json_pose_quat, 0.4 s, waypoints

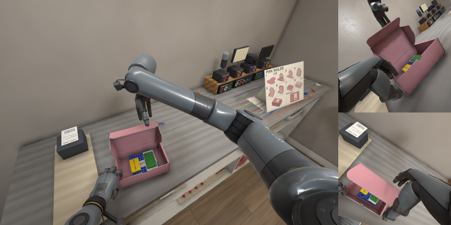R 574 -53 1071, -45 -1 -89, 89 6 -45, 83, tips 16 -3 124, 28 96 125, 6 97 125, -17 96 121. L 440 102 880, 41 -12 -90, -87 24 -43, 40, tips 16 -19 123, 26 -75 125, 6 -75 125, -15 -75 121. Base. Camera 132 -24 1475, 73 -22 -65, -29 -96 0
{"right": {"position": [0.574, -0.053, 1.071], "rotation": [0.164, -0.667, -0.708, 0.165], "gripper": 0.083, "thumb": [0.016, -0.003, 0.124], "index": [0.028, 0.096, 0.125], "middle": [0.006, 0.097, 0.125], "ring": [-0.017, 0.096, 0.121]}, "left": {"position": [0.440, 0.102, 0.880], "rotation": [0.132, -0.589, 0.777, -0.177], "gripper": 0.040, "thumb": [0.016, -0.019, 0.123], "index": [0.026, -0.075, 0.125], "middle": [0.006, -0.075, 0.125], "ring": [-0.015, -0.075, 0.121]}, "base": [0.000, 0.000, 0.000]}

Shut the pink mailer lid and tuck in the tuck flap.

{"right": {"position": [0.554, -0.055, 1.046], "rotation": [0.163, -0.667, -0.709, 0.162]}, "left": {"position": [0.436, 0.101, 0.866]}, "base": [0.000, 0.000, 0.001]}
